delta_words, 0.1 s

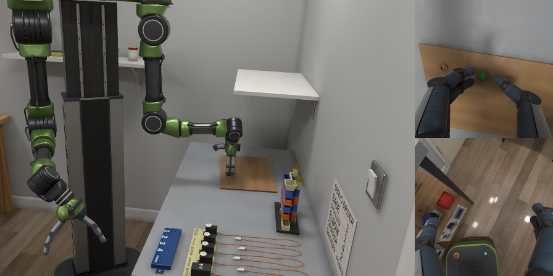R -381 747 1024, 21 87 -45, -90 0 -43, 126, tips 0 -88 137, 12 87 139, -12 87 139. L 142 723 1620, 0 100 -7, -1 7 100, 31, tips 0 24 145, 12 -23 147, -12 -24 146. Base. Camera 1556, 2 33 94, 100 -5 0

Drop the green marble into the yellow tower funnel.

R right 0t500500500i500500500m500500499 L down 9 tipaway 0 close 5t500499500i500501500m500501500 B500500500
